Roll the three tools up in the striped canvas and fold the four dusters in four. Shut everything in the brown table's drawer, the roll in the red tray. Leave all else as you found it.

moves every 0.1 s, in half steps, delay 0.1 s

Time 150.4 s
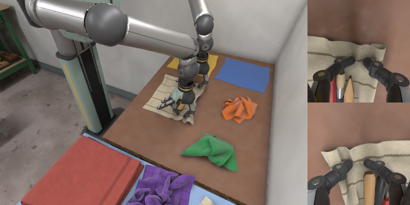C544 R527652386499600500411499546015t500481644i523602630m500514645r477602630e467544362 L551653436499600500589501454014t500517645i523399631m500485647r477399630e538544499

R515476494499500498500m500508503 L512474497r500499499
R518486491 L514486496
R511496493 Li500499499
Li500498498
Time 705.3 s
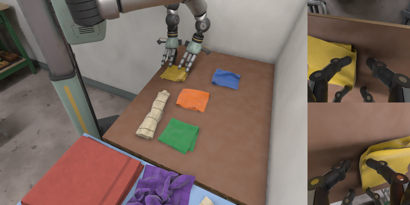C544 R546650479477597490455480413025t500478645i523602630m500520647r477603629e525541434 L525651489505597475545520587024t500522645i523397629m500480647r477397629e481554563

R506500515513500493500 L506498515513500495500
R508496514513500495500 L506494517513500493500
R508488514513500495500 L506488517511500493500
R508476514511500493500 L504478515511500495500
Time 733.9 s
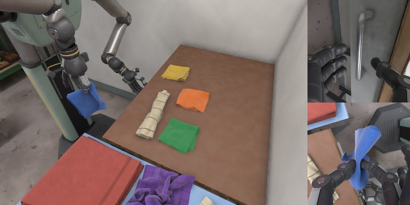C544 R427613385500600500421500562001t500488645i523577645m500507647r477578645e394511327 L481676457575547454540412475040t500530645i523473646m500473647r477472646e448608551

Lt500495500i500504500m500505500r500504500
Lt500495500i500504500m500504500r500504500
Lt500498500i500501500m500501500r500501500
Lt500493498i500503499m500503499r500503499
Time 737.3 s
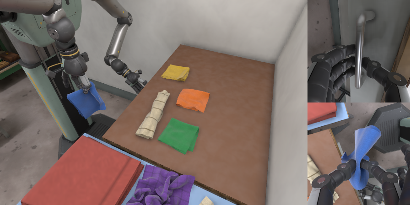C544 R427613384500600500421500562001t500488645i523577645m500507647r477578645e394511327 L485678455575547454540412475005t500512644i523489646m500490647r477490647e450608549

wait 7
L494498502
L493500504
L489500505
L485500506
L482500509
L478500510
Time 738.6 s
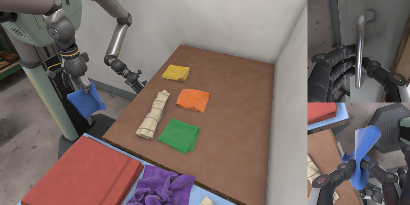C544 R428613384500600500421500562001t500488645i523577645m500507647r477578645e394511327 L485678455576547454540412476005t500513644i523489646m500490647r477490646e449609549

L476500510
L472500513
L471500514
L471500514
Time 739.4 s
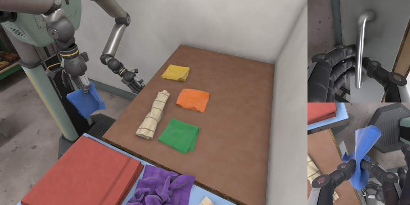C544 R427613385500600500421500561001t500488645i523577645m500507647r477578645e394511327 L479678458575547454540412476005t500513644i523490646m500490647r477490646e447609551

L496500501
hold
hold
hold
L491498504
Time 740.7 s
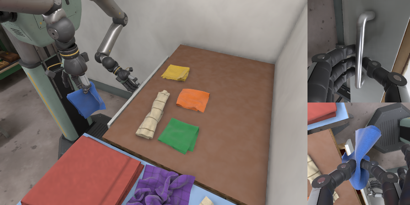C544 R427613385500600500421500562001t500488645i523577645m500507647r477578645e394511327 L470678463575547454540412476005t500513644i523490646m500490647r477490646e442609553

L463500518
L461500518
L461500518
L463500518
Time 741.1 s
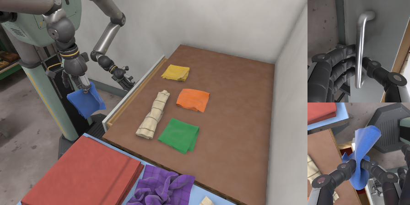C544 R427613384500600500421500562001t500488645i523577645m500507647r477578645e394511327 L463678466575547454540412476005t500513644i523490646m500490647r477490646e438610555

L463500518
L463500518
L463500518
L463500518
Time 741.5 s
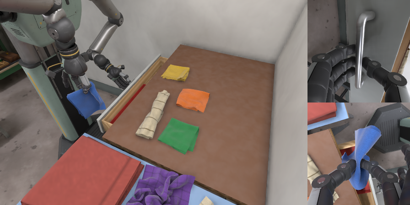C544 R427613385500600500421500562001t500488645i523577645m500507647r477578645e394511327 L456678470575547454540412476005t500513644i523490646m500490647r477490646e434610557

L461500518
L461500518
L463500516
L463500516
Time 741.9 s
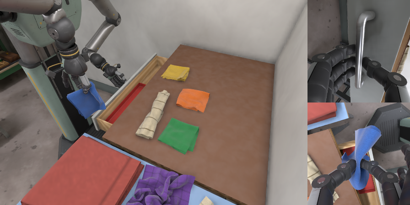C544 R427613385500600500421500562001t500488645i523577645m500507647r477578645e394511327 L449678474575547454540412475005t500513644i523490646m500490647r477490646e430610558

L463500516
L467500515
L474500511
L483500506
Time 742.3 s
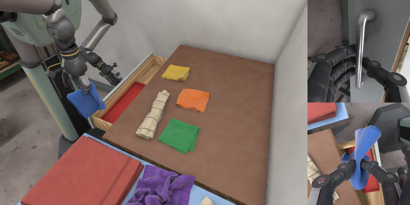C544 R427613385500600500421500562001t500488645i523577645m500507647r477578645e394511327 L443678477575547454540412475005t500513644i523490646m500490647r477490646e424609561

hold
L496500499
hold
Le491496504
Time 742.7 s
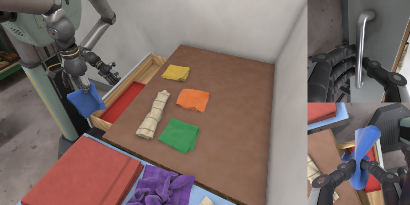C544 R427613385500600500421500562001t500488645i523577645m500507647r477578645e394511327 L441678478575547454540412475005t500513644i523490646m500490647r477490646e422609561

L492500500
L488500503e486496508
L485500504e484496508
L483500505e484494508
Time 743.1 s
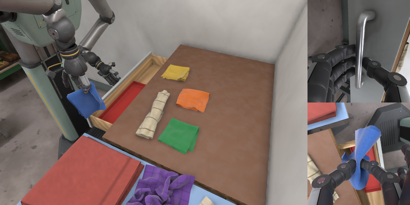C544 R427613385500600500421500562001t500488645i523577645m500507647r477578645e394511327 L440678478575547454540412475005t500513644i523490646m500490647r477490646e420608562

L483500505e485494506
L485500504e485496506
L485500504e484494508
L485500504e483494506
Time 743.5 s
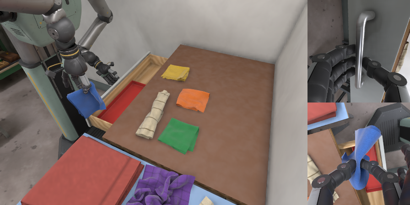C544 R427613385500600500421500562001t500488645i523577645m500507647r477578645e394511327 L438678479576547454540412475005t500513644i523490646m500490647r477490646e417607563

L483500506e485494506
L483500505e485496506
L483500505e483494506
L483500505e483494506
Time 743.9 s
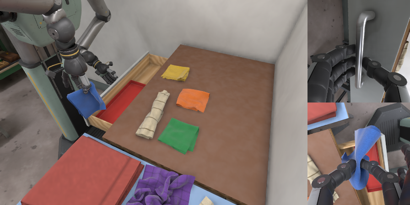C544 R427613385500600500421500562001t500488645i523577645m500507647r477578645e394511327 L436678481576547454540412475005t500513644i523490646m500490647r477490646e413606565

L483500505e483494506
L485500504e483494506
L485500504e485494506
L483500505e485494506
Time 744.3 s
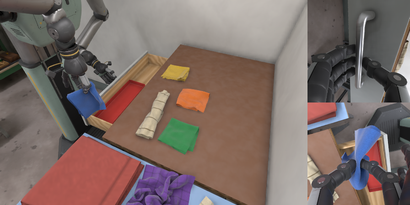C544 R427613385500600500421500562001t500488645i523577645m500507647r477578645e394511327 L434678482575547454540412475005t500513644i523490646m500490647r477490646e410604566

L483500505e483492505
L483500505e483492505
L485500504e485492504
L485500504e485494506
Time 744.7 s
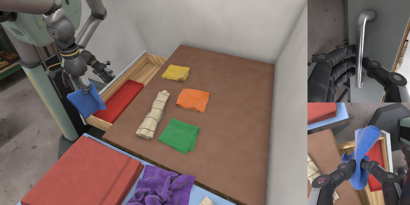C544 R427613385500600500421500562001t500488645i523577645m500507647r477578645e394511327 L431678483576547454540412475005t500513644i523490646m500490647r477490646e407603567

L483500505e483492506
L483500505e483492505
L483500505e485492504
L483500505e485492504
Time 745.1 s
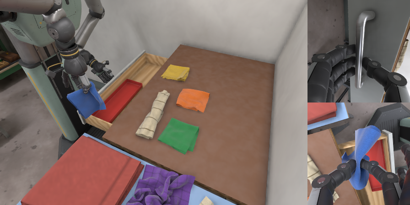C544 R427613385500600500421500562001t500488645i523577645m500507647r477578645e394511327 L429678484576547454540412475005t500513644i523490646m500490647r477490646e403602568

L483500505e483492505
L483500505e483492505
L485500504e483492505
L483500505e483492505
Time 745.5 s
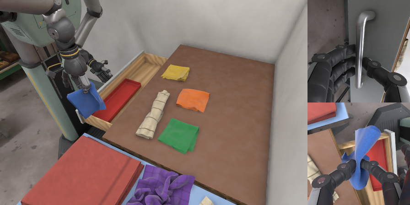C544 R427613385500600500421500562001t500488645i523577645m500507647r477578645e394511327 L427678485576547454540412475005t500513644i523490646m500490647r477490646e400600569

L483500505e485492504
L483500505e484490502
L485500504e482490503
L485500504e483492505
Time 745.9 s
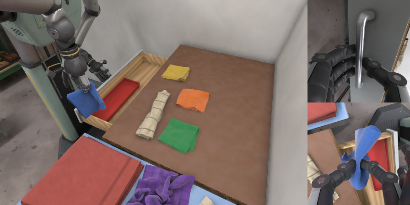C544 R427613385500600500421500562001t500488645i523577645m500507647r477578645e394511327 L425678486576547454540412475005t500512644i523490646m500490647r477490646e397598569

L483500505e486494504
L483500505e490494501
L483500505
L485500504
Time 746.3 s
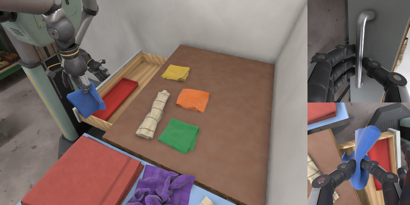C544 R427613385500600500421500562001t500488645i523577645m500507647r477578645e394511327 L422678488576547454540412475005t500512644i523490646m500490647r477490646e394597570

L485500504
L483500505
L483500505
L483500505
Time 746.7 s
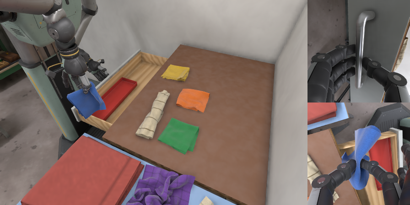C544 R428613385500600500421500562001t500488645i523577645m500507647r477578645e394511327 L420678489576547454540412475005t500513644i523490646m500490647r477490646e393596570

L483500505
L483500505
L483500505
L483500505
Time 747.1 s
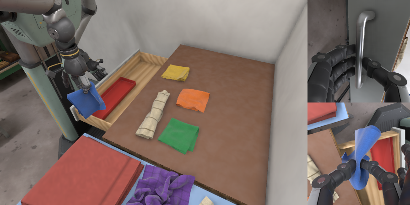C544 R427613385500600500421500562001t500488645i523577645m500507647r477578645e394511327 L418678490576547454540412475005t500513644i523490646m500490647r477490646e391596570

L483500505
L483500505
L483500505
L483500505
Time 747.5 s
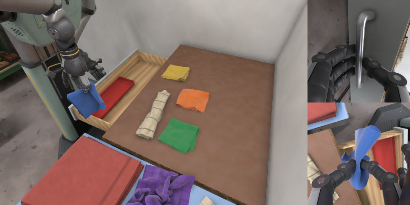C544 R427613385500600500421500562001t500488645i523577645m500507647r477578645e394511327 L416678491576547454540412475005t500513644i523490646m500490647r477490646e390595570

L485500504
hold
hold
hold
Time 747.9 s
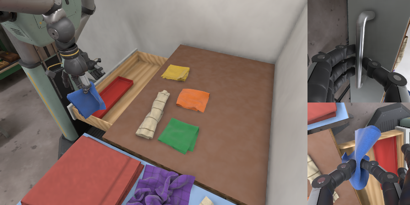C544 R427613385500600500421500562001t500488645i523577645m500507647r477578645e394511327 L414678492576547454540412475005t500512644i523490646m500490647r477490646e389595570

L498500501
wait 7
Lt500482491i500509496m500511495r500510496
Lt500495498i500503499m500503499r500503499
Lt500501500i500499500m500499500r500499500
hold
L500498500i500499500m500499500r500499500
Lt500500499i500499500m500499500r500499500
Lt500503500i500497500m500497500r500497500
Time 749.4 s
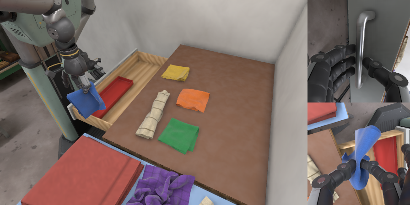C544 R427613385500600500421500562001t500488645i523577645m500507647r477578645e394511327 L414678492575547454540412475009t500515645i523488647m500488647r477488647e390595570

Lt500508500i500492500m500491500r500491500
Lt500512500i500490500m500489500r500489500
Lt500513500i500488500m500488500r500487500
Lt500512500i500488500m500488499r500488500
hold
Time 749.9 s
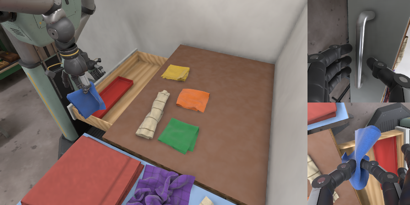C544 R427613385500600500421500562001t500488645i523577645m500507647r477578645e394511327 L414678492575547454540412475028t500524645i523479647m500478647r477478647e390595570

Lt500504500
Lm500498500
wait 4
L496500501
L492498502
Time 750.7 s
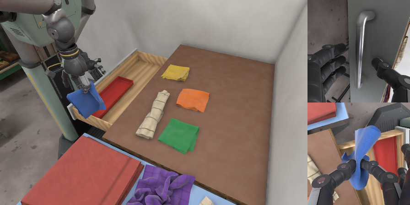C544 R427613385500600500421500562001t500488645i523577645m500507647r477578645e394511327 L414678492575547454540412475044t500532645i523470647m500470646r477470647e390595570

L486494504
L482490509
L478488512
L479486514
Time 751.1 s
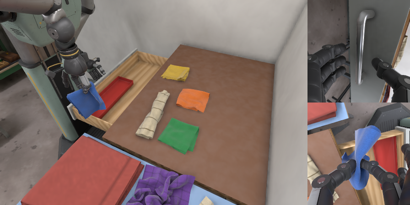C544 R427613385500600500421500562001t500488645i523577645m500507647r477578645e394511327 L412677493575547454540412475044t500532645i523470647m500470646r477470647e388594570

L481488513
L484490510
L487492505
hold
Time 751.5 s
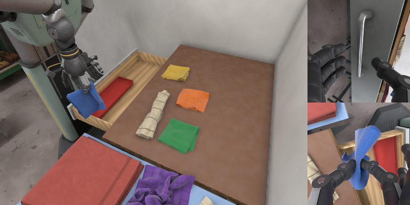C544 R427613385500600500421500562001t500488645i523577645m500507647r477578645e394511327 L408674495575547454540412475044t500532645i523470647m500470646r477470647e387592571

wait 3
L499500502
hold
L500500500
L500500500
hold
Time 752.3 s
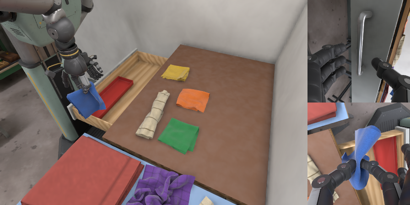C544 R427613385500600500421500562001t500488645i523577645m500507647r477578645e394511327 L407674496575547454540412475044t500532645i523470647m500470646r477470647e386591571

hold
R505500511500506500500 L501484502500502500500
R512500524500512500500 L501466504500504500500
R522502538500516500500 L504446507498506501500
R529504546500522500500 L507430511498506499500
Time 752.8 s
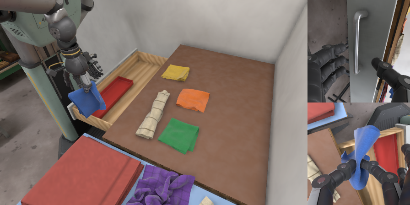C544 R429613387500600500424500565001t500488645i523577645m500507647r477578645e397511329 L407670496575547453540412474044t500532645i523470647m500470646r477470647e388589573

R530504552500524500500 L510428514497506497500
R530506552499526498500 L510434514497508497500
R530506550499526498500e553500544 L510444514497508497500
R528506551500526500500e548500543 L514456513497508497500
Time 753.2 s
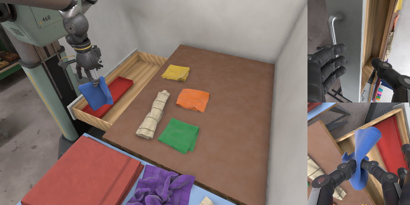C544 R435615398500600500437500578001t500488645i523577645m500507647r477578645e410512337 L409655499572546448538411474044t500532645i523470647m500470646r477470647e396581580

R526508551502526499500e545506540 L518472514498508499500
R527510549503526497500 L524482514498506501500
R526510545503526497500 L534488512499504502500
R524512545502526499500 L546490509499506502500
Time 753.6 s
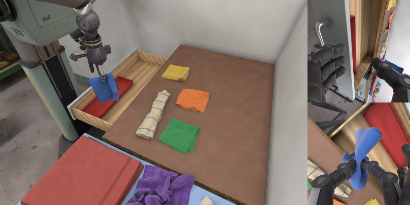C544 R442617409500600501454500589001t500488645i523577645m500507647r477578645e420513346 L414649502570545444536411473044t500532645i523470647m500470646r477470647e406574584

R524512545502526499500 L556492508499506502500
R524514545504526499500 L564492508499506502500
R522514544503526497500 L571494504499506502500
R521516542503526497500 L573494504499506502500
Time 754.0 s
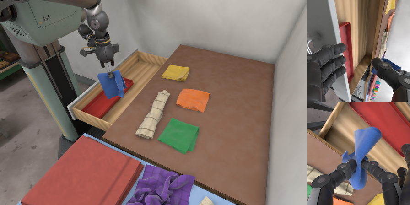C544 R448620420500600502472498596001t500488645i523577645m500507647r477578645e428517354 L426647504566546440537411472044t500532645i523470647m500470646r477470647e420569586

R521516540503524497500e524516535 L573494504499504502500
R521516540504524499500 L573494504501504502500
R521518540504524499500 L573494502499506502500
R521520540504526499500 L573494502499506504500
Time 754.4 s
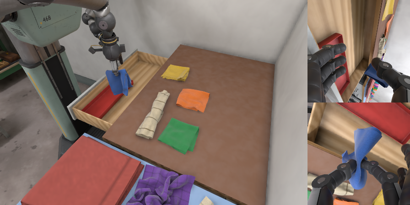C544 R453624429502600504491496600001t500488645i523577645m500507647r477578645e433521362 L443646505562546437537412472044t500532645i523470647m500470646r477470647e436562585

R520520538506526498500 L569492503500506506500
R520520538506526498500 L566492501501506510500
R518522537508524498500 L565492502501506512500
R520524538508524498500 L563492502502506514500
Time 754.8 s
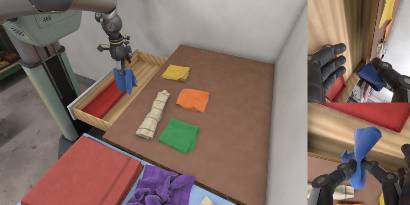C544 R458628438503600507511493599001t500488645i523577645m500507647r477578645e438527368 L458645505556549434541414471044t500532645i523470647m500470646r477470647e452552581

R520528536508526498500 L565492502502508514500
R518532537508526498500e513530528 L565492502502508514500
R520534536508524498500 L565492502502506516500
R520538536509522496500 L566490501502506516500
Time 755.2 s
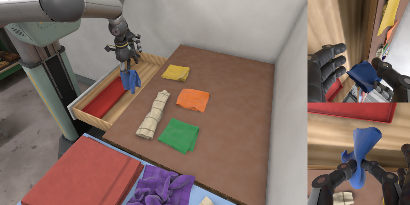C544 R463635446505599512530487595001t500488645i523577645m500507647r477578645e441534373 L473644506547555431548419468044t500532645i523470647m500470646r477470647e465538572

R521548534513518495500 L566492499500508515500
R523554531517514494500 L564492498500508515500
R518546522515510494500 L549492498501506512500
R512534513511506495500 L535494499502504508500
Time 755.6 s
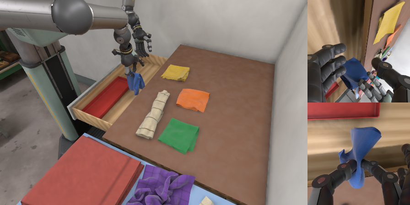C544 R468645455510598520542478588000t500489645i523577645m500507647r477578645e442545375 L487643506536560428556425465044t500532645i523470647m500470646r477470647e472526564

R504516507 L515496500
R499504502
R496498501501500498500
hold
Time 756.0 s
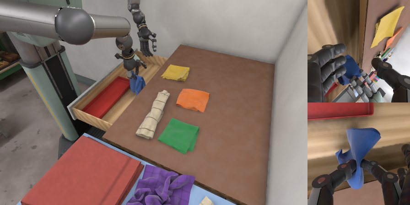C544 R470650457512596524544473585000t500489645i523577645m500507647r477578645e442550375 L492642506532562428558427463044t500532645i523470647m500470646r477470647e473523562

hold
hold
hold
L496498499
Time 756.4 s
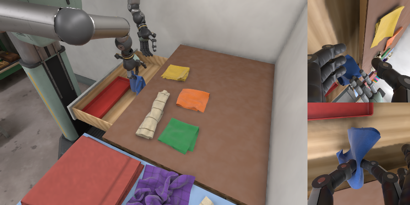C544 R470650457513596525544472585000t500489645i523577645m500507647r477578645e441550374 L492642506532562428558427463044t500532645i523470647m500470646r477470647e473523562

R497500497
L496498499
R498498499
hold
